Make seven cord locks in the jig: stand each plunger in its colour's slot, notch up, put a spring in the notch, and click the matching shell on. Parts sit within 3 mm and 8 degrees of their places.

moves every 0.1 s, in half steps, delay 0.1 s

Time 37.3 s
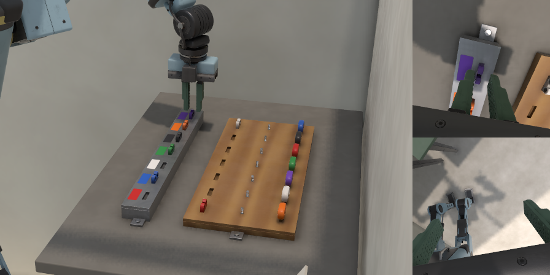C526 R350604449501600501428501431110e274552460 L493669628500600500598500480020e447562657

L579498482
L583502482
L579502482
L563506486
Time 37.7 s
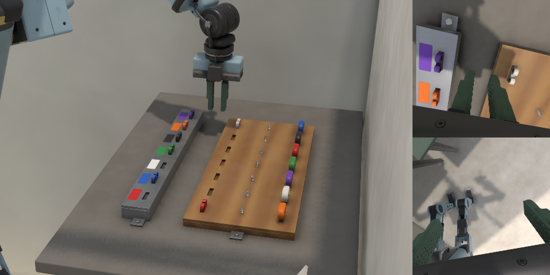C526 R350604449500600501428501431110e274552460 L512668623499600500598501480020e456572655

L545512492
L526514495
L508516497
L500512498
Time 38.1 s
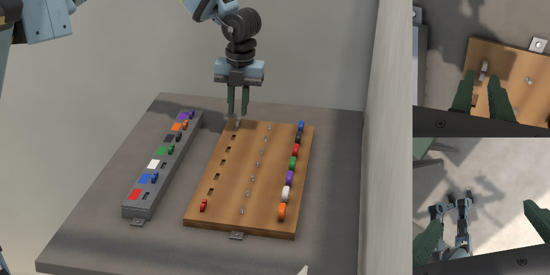C526 R350604449500600501428501431110e274552460 L518671622499600500598501480020e461578654

L500506500
hold
hold
hold
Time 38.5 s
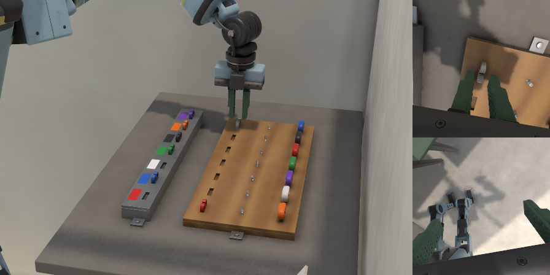C526 R350604449500600501428501431110e274552460 L518672622499600500598501480020e461579654

L500510500
L500520500
L498524500
L500518500
L500510500
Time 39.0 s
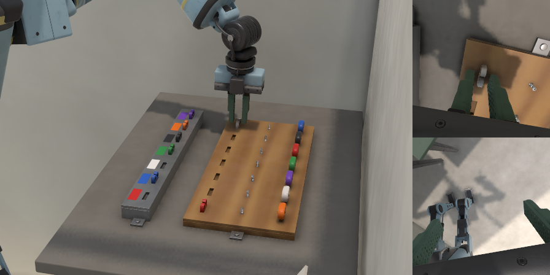C526 R350604449500600501428501431110e274552460 L518676622499600500598501480020e462581654

L500504500
L500502500
hold
L500500500500500500480
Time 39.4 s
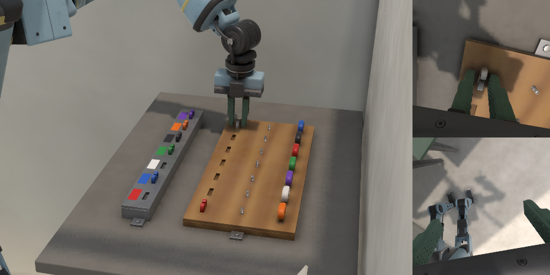C526 R350604449500600501428501431110e274552460 L518677622499600500598501480020e462581654

hold
hold
hold
L500494502
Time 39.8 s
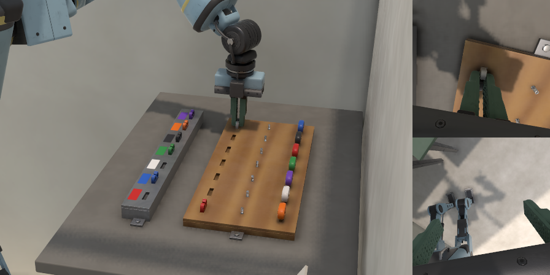C526 R350604449500600501428501431110e274552460 L519677622500600500598500480007e462581654

L500482502
L493466493e488486505
L484450477
L467454455
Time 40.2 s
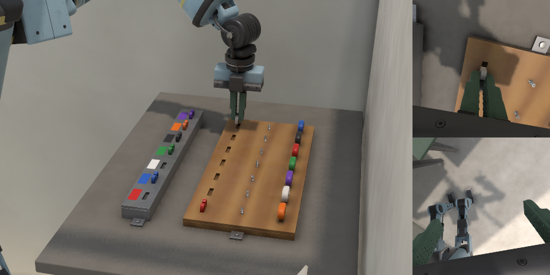C526 R350604449500600501428501431110e274552460 L516668619500600500598500480007e460578655

L451472430
L440490415
L435496412498500500500
L435500412
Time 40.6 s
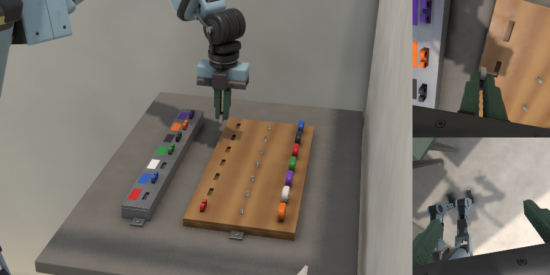C526 R350604449500600501428501431110e274552460 L505666604500600501598500480007e460574653

L435500412
L435500412
L435500410
L442502419
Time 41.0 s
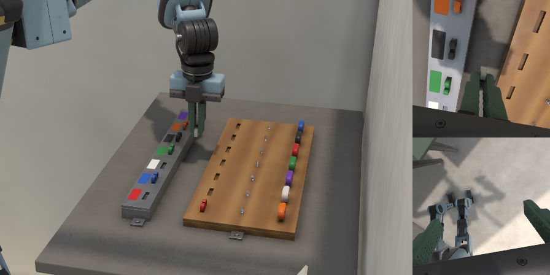C526 R350604449500600501428501431110e274552460 L490666585500600501598500479007e466579650

L456502438e531572493
L467500455e523556494
L470498461498498500500e520510478
L470504457e524466455
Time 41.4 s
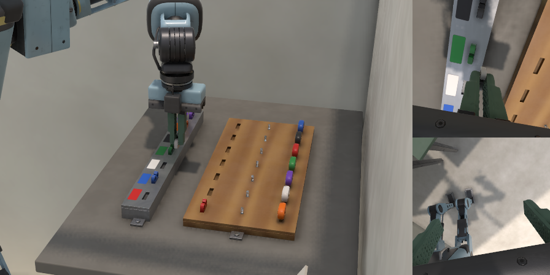C526 R350604449500600500428501431110e274552460 L481666573500600500598500480007e471589647

L467514453
L472522461
L484522479
L495516494
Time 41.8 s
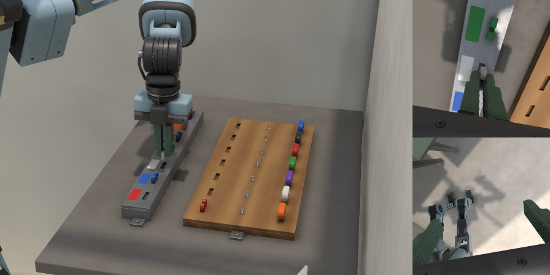C526 R350604449500600501428501431110e274552460 L477670566500600501598500480007e476581635

L500508502
L500504502
hold
hold
